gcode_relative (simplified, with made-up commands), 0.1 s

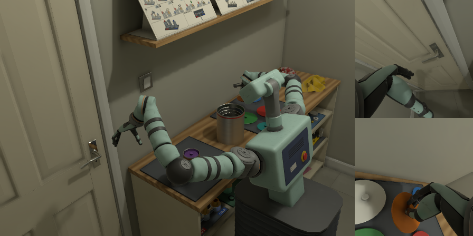R 589 -582 107, 0 -1 -100, 63 -77 1, 8, tips 13 28 104, 20 46 105, 5 51 105. L 472 465 365, 0 0 -100, -80 -61 0, 81, tips 13 10 103, 18 -89 104, 3 -90 105. Base. Camera -514 1194 1168, 60 -62 -50, -74 -66 -6

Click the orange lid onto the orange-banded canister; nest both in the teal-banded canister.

T1 G91 G1 X-3.3 Y20.0 Z12.3 A-0.1 B-0.1 C1.0 S0.0
T1 M100 (thumb) -0.1 2.0 -1.0
